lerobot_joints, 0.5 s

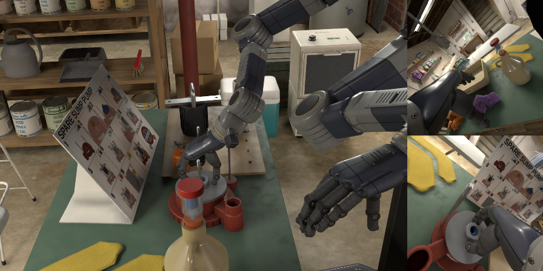R joints 16 54 -99 76 17 -75 97, 524 -36 84, 1 1 -100, 95 -30 1, 53, tips 14 13 124, 24 80 125, 6 80 125, -10 41 64, -22 40 57. L joints -3 51 79 120 0 -114 -81, 389 428 311, 26 8 -96, -96 1 -26, 96, tips 15 12 123, 21 -106 124, 4 -106 125, -13 -107 122, -28 -104 102. Torso joints 730. Base. Camera 670 916 789, -14 -85 -51, -98 19 -5
{"right_j1.pos": 16.0, "right_j2.pos": 54.4, "right_j3.pos": -99.0, "right_j4.pos": 76.4, "right_j5.pos": 17.1, "right_j6.pos": -74.5, "right_j7.pos": 96.6, "right_grip.pos": 55, "right_thumb_x.pos": 14.4, "right_thumb_y.pos": 12.8, "right_thumb_z.pos": 124.2, "right_index_x.pos": 23.5, "right_index_y.pos": 80.4, "right_index_z.pos": 125.4, "right_middle_x.pos": 6.4, "right_middle_y.pos": 80.3, "right_middle_z.pos": 125.4, "right_ring_x.pos": -9.9, "right_ring_y.pos": 40.9, "right_ring_z.pos": 63.9, "right_little_x.pos": -21.8, "right_little_y.pos": 39.7, "right_little_z.pos": 56.9, "left_j1.pos": -3.3, "left_j2.pos": 51.2, "left_j3.pos": 79.1, "left_j4.pos": 120.4, "left_j5.pos": 0.1, "left_j6.pos": -114.4, "left_j7.pos": -80.6, "left_grip.pos": 100, "left_thumb_x.pos": 15.1, "left_thumb_y.pos": 12.0, "left_thumb_z.pos": 123.1, "left_index_x.pos": 21.1, "left_index_y.pos": -105.7, "left_index_z.pos": 124.2, "left_middle_x.pos": 4.0, "left_middle_y.pos": -106.2, "left_middle_z.pos": 125.3, "left_ring_x.pos": -12.5, "left_ring_y.pos": -106.9, "left_ring_z.pos": 121.5, "left_little_x.pos": -28.1, "left_little_y.pos": -104.4, "left_little_z.pos": 102.2, "t1.pos": 730.1, "forward.pos": 0.0, "left.pos": 0.0, "turn_left.pos": 0.0}

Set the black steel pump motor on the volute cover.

{"right_j1.pos": 16.7, "right_j2.pos": 57.0, "right_j3.pos": -98.3, "right_j4.pos": 80.1, "right_j5.pos": 19.5, "right_j6.pos": -77.6, "right_j7.pos": 95.9, "right_grip.pos": 55, "right_thumb_x.pos": 14.5, "right_thumb_y.pos": 12.8, "right_thumb_z.pos": 124.2, "right_index_x.pos": 24.0, "right_index_y.pos": 81.0, "right_index_z.pos": 125.3, "right_middle_x.pos": 6.4, "right_middle_y.pos": 80.4, "right_middle_z.pos": 125.3, "right_ring_x.pos": -9.9, "right_ring_y.pos": 40.7, "right_ring_z.pos": 65.9, "right_little_x.pos": -20.8, "right_little_y.pos": 38.7, "right_little_z.pos": 59.6, "left_j1.pos": -3.2, "left_j2.pos": 51.3, "left_j3.pos": 79.0, "left_j4.pos": 120.5, "left_j5.pos": 0.0, "left_j6.pos": -114.5, "left_j7.pos": -80.6, "left_grip.pos": 100, "left_thumb_x.pos": 15.1, "left_thumb_y.pos": 12.0, "left_thumb_z.pos": 123.1, "left_index_x.pos": 21.1, "left_index_y.pos": -105.7, "left_index_z.pos": 124.2, "left_middle_x.pos": 4.0, "left_middle_y.pos": -106.2, "left_middle_z.pos": 125.3, "left_ring_x.pos": -12.5, "left_ring_y.pos": -106.9, "left_ring_z.pos": 121.5, "left_little_x.pos": -28.1, "left_little_y.pos": -104.4, "left_little_z.pos": 102.2, "t1.pos": 729.3, "forward.pos": 0.1, "left.pos": 0.0, "turn_left.pos": 0.0}
